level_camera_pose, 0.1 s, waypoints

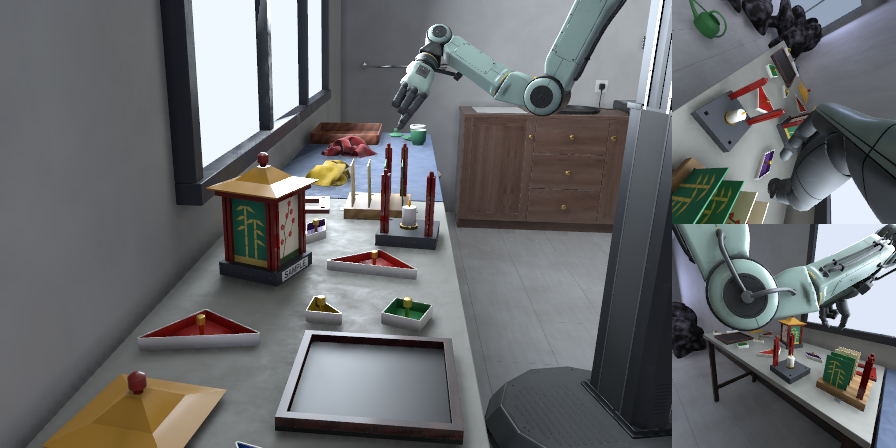R 183 237 1662, -44 89 6, -17 -1 -99, 17, tips 19 31 148, 20 82 150, 8 52 89, -13 48 80. Base. Camera 515, 0 30 95, 100 0 0
R546559665456589506483499401017t500500500i500500500m500500500r500500500 B500500500

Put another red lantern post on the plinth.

R542567695456590507483500401016i500499500 B499500500
